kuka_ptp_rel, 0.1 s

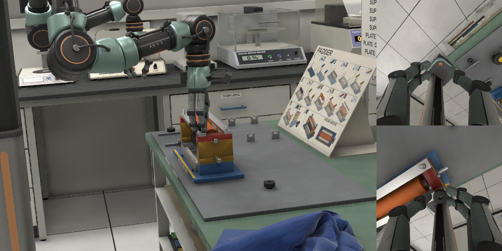R joints -12 23 114 23 -101 135, 355 -324 975, 0 0 -100, -58 -81 0, 27, tips 0 -23 145, 12 22 146, -12 20 147. L joints -5 27 115 28 -107 137, 381 333 1017, 0 0 -100, 59 -81 0, 32, tips 0 25 146, 12 -24 147, -12 -24 147. Torso joints 924. Base. Camera -188 -1747 1332, 33 92 -23, 94 -35 -5

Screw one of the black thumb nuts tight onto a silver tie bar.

R: PTP_REL {A1 -0.05, A2 -0.31, A3 0.13, A4 -0.46, A5 -0.23, A6 -11.99}
R: GRIP(28.6)
R: SET_index({index_x 0.0, index_y -0.9, index_z -0.9})
L: GRIP(32.3)
